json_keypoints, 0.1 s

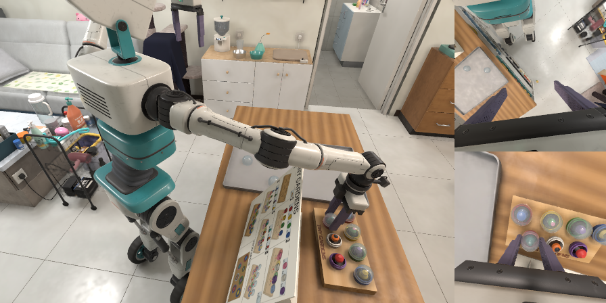R 284 -700 52, -9 12 -99, -81 -59 0, 47. L 430 92 468, 0 0 -100, 0 100 0, 128. Base. Camera -345 -760 781, 60 50 -63, 64 -77 0
{"right": {"points": [295.1, -714.9, 170.6, 311.4, -680.0, 52.1, 257.2, -719.9, 52.0]}, "left": {"points": [430.0, 92.3, 587.5, 430.1, 165.9, 467.3, 430.2, 17.9, 467.8]}, "base": [0.0, 0.0, 0.000]}

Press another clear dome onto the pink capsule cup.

{"right": {"points": [294.7, -715.2, 164.6, 305.2, -683.9, 46.1, 261.6, -716.4, 46.1]}, "left": {"points": [431.6, 88.7, 587.8, 431.5, 162.7, 467.8, 431.6, 14.7, 467.8]}, "base": [0.1, 0.0, 0.000]}
